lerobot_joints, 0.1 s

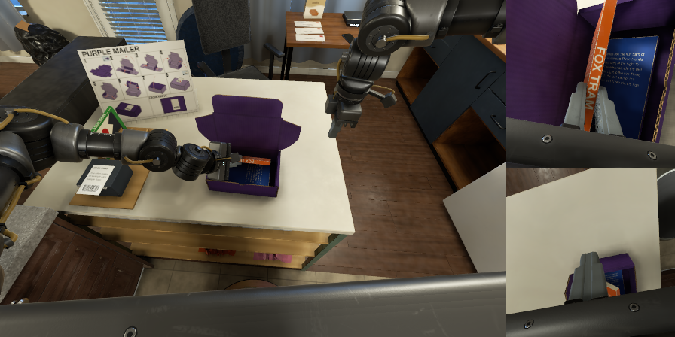R joints 112 32 -117 102 -72 16 78, 533 -256 251, 0 0 -100, -98 18 0, 0. L joints 78 27 -111 108 -17 -37 -146, 554 24 117, 51 -54 -67, -73 14 -67, 12. Torso joints 795. Base. Camera 123 -4 680, 57 -3 -82, -6 -100 0
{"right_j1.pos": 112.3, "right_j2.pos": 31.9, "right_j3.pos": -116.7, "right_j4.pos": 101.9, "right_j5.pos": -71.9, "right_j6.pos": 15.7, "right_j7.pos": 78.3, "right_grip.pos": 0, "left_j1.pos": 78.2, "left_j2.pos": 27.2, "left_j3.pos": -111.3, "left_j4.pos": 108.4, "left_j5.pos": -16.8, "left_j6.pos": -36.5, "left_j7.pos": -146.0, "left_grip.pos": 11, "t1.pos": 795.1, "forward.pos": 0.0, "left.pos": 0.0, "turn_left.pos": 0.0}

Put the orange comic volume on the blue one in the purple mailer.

{"right_j1.pos": 112.3, "right_j2.pos": 31.8, "right_j3.pos": -116.7, "right_j4.pos": 101.8, "right_j5.pos": -71.9, "right_j6.pos": 15.8, "right_j7.pos": 78.3, "right_grip.pos": 0, "left_j1.pos": 78.2, "left_j2.pos": 26.8, "left_j3.pos": -111.2, "left_j4.pos": 107.2, "left_j5.pos": -17.7, "left_j6.pos": -35.5, "left_j7.pos": -145.0, "left_grip.pos": 32, "t1.pos": 795.2, "forward.pos": -0.1, "left.pos": 0.0, "turn_left.pos": 0.0}
